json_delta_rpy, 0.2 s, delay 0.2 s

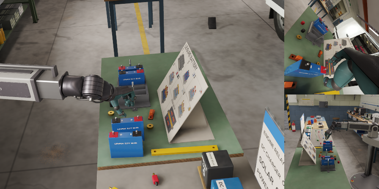R 603 -304 175, 32 -14 -94, 77 62 17, 47, tips 15 17 122, 24 78 123, 6 78 122, -9 32 78, -18 32 70. Base. Camera 160 -1337 949, 38 76 -54, 88 -47 -5

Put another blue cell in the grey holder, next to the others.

{"arm": {"position": {"x": -13.5, "y": -17.1, "z": -6.8}, "rotation": {"roll": -2.4, "pitch": 1.2, "yaw": 6.8}}}
